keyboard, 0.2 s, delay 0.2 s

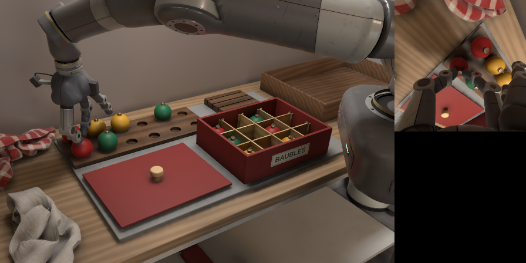R -279 537 925, 2 100 8, 22 -8 97, 8, tips 0 -18 176, 30 116 164, 0 14 178, -30 114 165. Base. Camera 628, 2 49 87, 100 -3 0

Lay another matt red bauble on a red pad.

> r2 x8
